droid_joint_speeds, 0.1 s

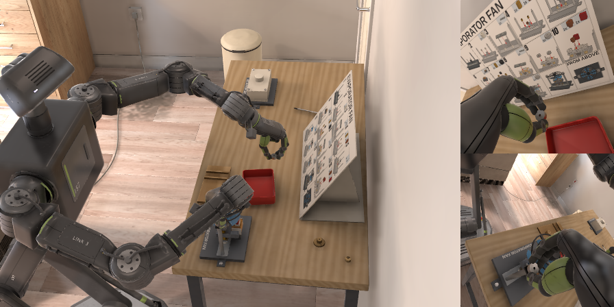R joints 79 19 -67 70 109 -95 -73, 480 -29 1012, 0 0 -100, -59 81 0, 12, tips 15 33 124, 24 60 125, 6 60 125, -10 43 56, -22 42 51. L joints 79 47 -74 94 48 -83 68, 592 275 996, 0 0 -100, -92 -39 0, 12, tips 15 -32 124, 24 -59 125, 7 -60 125, -10 -43 56, -22 -42 51. Torso joints 435. Base. Camera 781 -1083 2193, -18 74 -65, 98 18 -7

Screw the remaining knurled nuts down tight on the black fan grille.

[0.00, 0.00, 0.00, 0.00, 0.00, 0.00, 0.00, 1.00, 0.000, 0.000, 0.000, 0.000, 0.000, 0.000, 0.000, 0.000, 0.000, 0.000, 0.000, 0.000, 0.000, 0.000, 0.000, 0.00, 0.00, 0.02, 0.18, 0.02, -0.07, 0.02, 1.00, 0.000, 0.000, 0.000, 0.000, 0.000, 0.000, 0.000, 0.000, 0.000, 0.000, 0.000, 0.000, 0.000, 0.000, 0.000, 0.000, 0.000, 0.000, 0.00]
